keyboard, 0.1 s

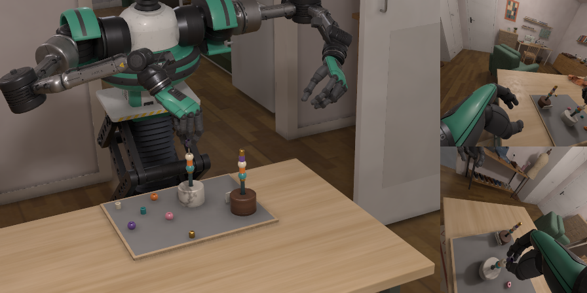R -108 707 1614, 0 100 0, 90 0 -44, 6, tips 15 35 125, 24 57 125, 7 55 126, -10 42 60, -21 40 55. L 207 683 1785, -67 64 -36, -48 -1 88, 31, tips 15 -24 125, 24 -70 125, 6 -70 125, -10 -40 66, -21 -39 60. Base. Camera 884, -2 41 91, 100 4 0

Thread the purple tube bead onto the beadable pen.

R> f3 x6 L> x1
